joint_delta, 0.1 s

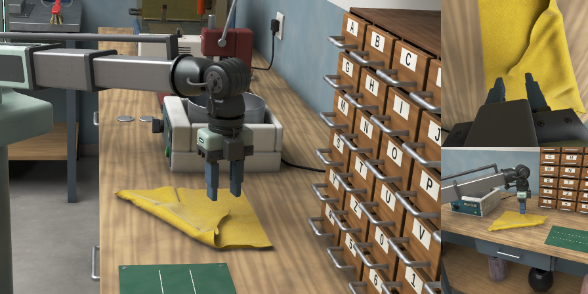R joints 4 99 170 208 2 -98 25, 919 -54 57, 2 4 -100, -48 -87 -4, 38. Camera 1642 -1113 595, -54 77 -33, 81 59 6

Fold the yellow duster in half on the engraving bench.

R500496499498500508500503
